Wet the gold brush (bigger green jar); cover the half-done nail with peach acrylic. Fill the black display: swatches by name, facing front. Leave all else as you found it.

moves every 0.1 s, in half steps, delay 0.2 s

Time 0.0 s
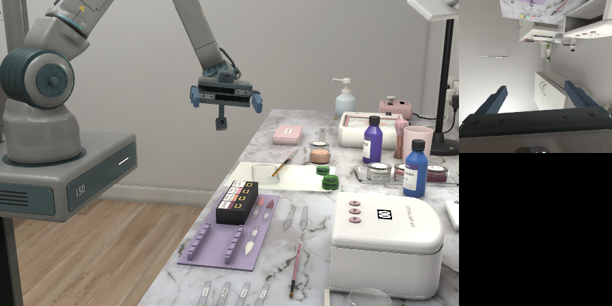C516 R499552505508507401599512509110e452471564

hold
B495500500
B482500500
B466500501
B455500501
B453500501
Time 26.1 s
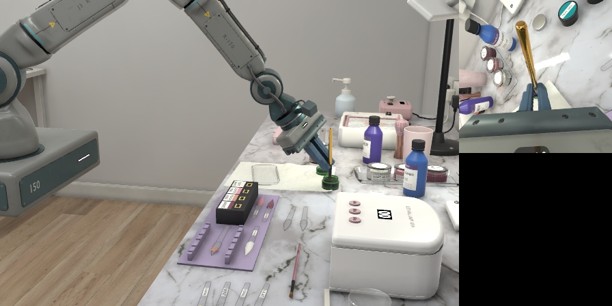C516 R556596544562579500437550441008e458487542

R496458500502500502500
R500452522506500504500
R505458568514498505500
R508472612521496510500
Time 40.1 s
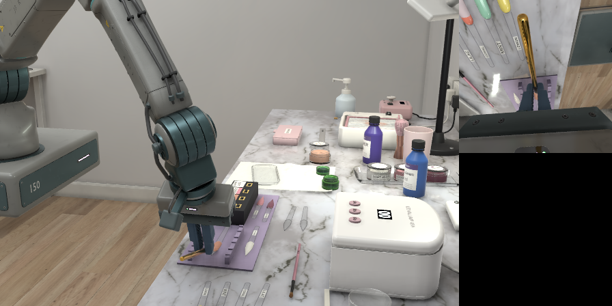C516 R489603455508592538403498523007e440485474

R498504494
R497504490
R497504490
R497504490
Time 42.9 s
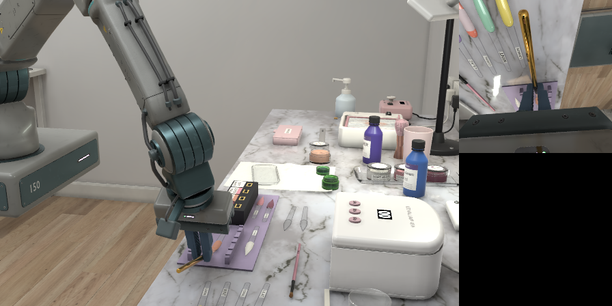C516 R489603451508592538403499524007e440487472

hold
R500500500
hold
R498500502498500500500
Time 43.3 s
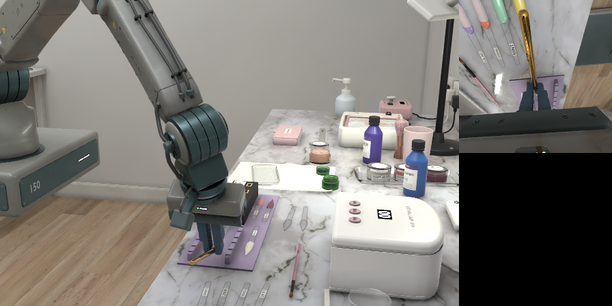C516 R493602451508592538403498523007e441487473

R483504513494502500500
R472506522490502501500
R479506520492502501500
R493506513
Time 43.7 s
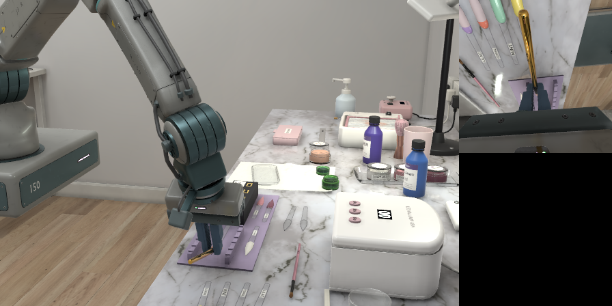C516 R490602453508593536403499524007e440484475

R500506506500500500500
R500506504
R500504498
R500502494
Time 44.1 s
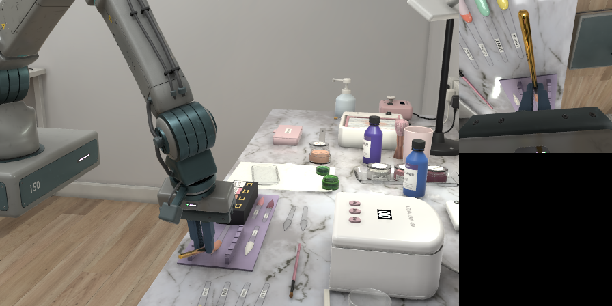C516 R489603456508594533403500525007e440483476

R497504490
R497504490
R497504490
R497504490
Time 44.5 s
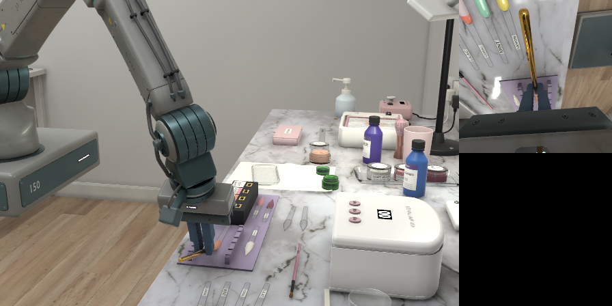C516 R488604455508594534403500525007e440484475

R497504488
R499500490
R500500498
R500500504
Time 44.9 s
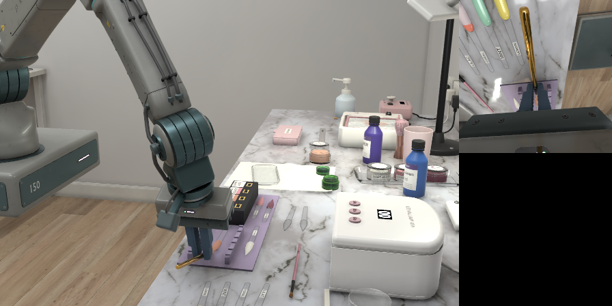C516 R488605452508594533403500525007e440485474

R501500508
R502500506
R500500502
R500500496
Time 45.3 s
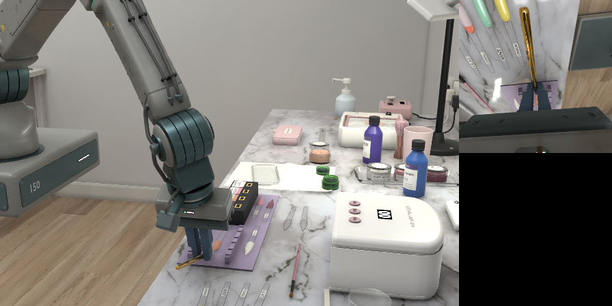C516 R488605453508594533403500525007e440485475

R497500492
R497502492
R500502498
R500500504
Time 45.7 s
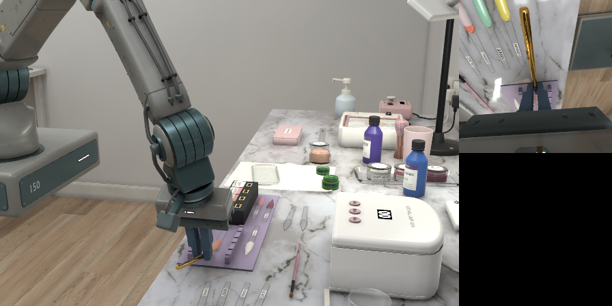C516 R488605452508594533403500525007e440485474

R503500508
R503500508
R500500502
R498500496
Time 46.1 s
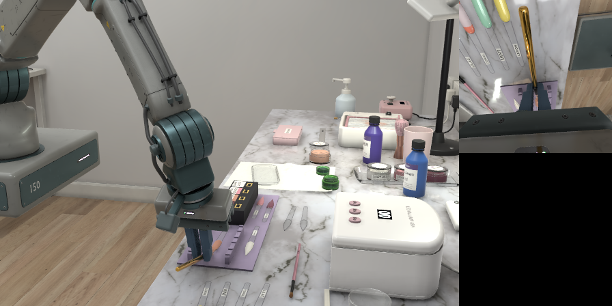C516 R488605453508594533403500525008e440485475

R497500492
R497500490
R497494490
R502488494
